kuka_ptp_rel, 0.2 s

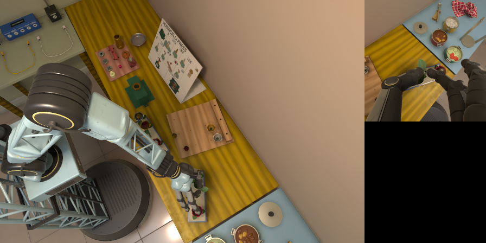R joints 26 35 -6 131 30 -20 75, 563 -375 283, 34 -46 -82, -73 -67 7, 6, tips 0 -16 175, 30 95 176, 0 14 178, -30 95 176. Torso joints 716. Base. Camera 468 -498 1401, 16 36 -92, 87 -49 -4

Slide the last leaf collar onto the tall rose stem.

PTP_REL {A1 -0.58, A2 -0.06, A3 -0.58, A4 0.28, A5 1.00, A6 0.37, A7 -0.08}
GRIP(0.0)
